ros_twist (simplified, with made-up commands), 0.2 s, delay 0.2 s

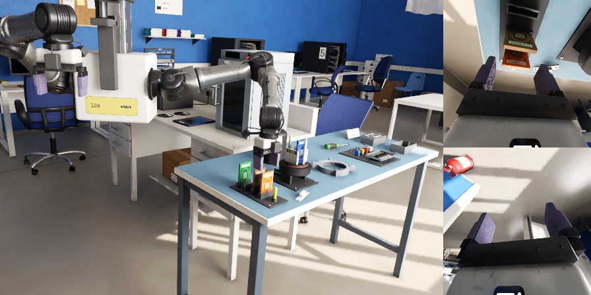R 590 32 418, 0 0 -100, 0 100 0, 94. L 278 614 133, 0 0 -100, -64 76 0, 72. Base. Camera 1516 450 575, -95 0 -30, -2 100 5

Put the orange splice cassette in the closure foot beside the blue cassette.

right_twist: {linear: {x: 0.000, y: 0.000, z: 0.000}, angular: {x: 0.00, y: 0.00, z: 0.00}}
right_gripper: {position: 0.094}
left_twist: {linear: {x: 0.000, y: 0.001, z: -0.072}, angular: {x: 0.00, y: 0.00, z: 0.00}}
left_gripper: {position: 0.048}
cmd_vel: {linear: {x: 0.000, y: 0.000}, angular: {z: 0.00}}
